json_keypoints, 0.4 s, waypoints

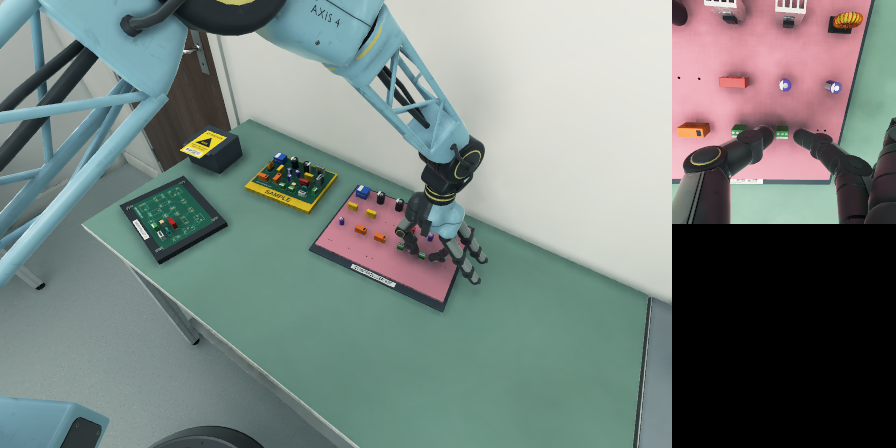R 583 -576 39, -2 -4 -100, -42 -91 4, 22, tips 0 -24 176, 30 122 160, 0 22 178, -30 121 160. Camera 96 -399 674, 66 4 -75, 7 -100 1
{"arm": {"points": [585.1, -571.6, 159.1, 592.1, -556.9, 38.3, 574.2, -595.3, 40.1], "thumb": [0.0, -24.2, 175.7], "index": [30.3, 121.8, 159.7], "middle": [0.0, 21.6, 178.1], "ring": [-30.3, 120.8, 160.5]}}

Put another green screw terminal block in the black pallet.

{"arm": {"points": [584.9, -570.8, 157.3, 591.9, -556.5, 36.5, 574.3, -595.1, 38.4], "thumb": [0.0, -23.2, 175.3], "index": [30.3, 125.1, 156.6], "middle": [0.0, 22.0, 178.2], "ring": [-30.3, 126.2, 156.2]}}
